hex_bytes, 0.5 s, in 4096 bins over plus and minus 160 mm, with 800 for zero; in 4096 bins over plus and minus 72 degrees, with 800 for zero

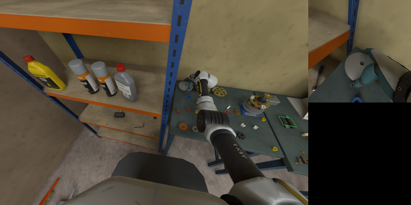R 245 584 598, -40 91 6, 6 -4 100, 96, tips 15 -3 124, 21 117 117, 3 111 122, -13 109 120, -28 106 101. Base. Head 9 51. Camera 604, -1 79 61, 100 1 0

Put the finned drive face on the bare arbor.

82481379F80080080018D800800800800800800800800800800800800800800800800800800800800
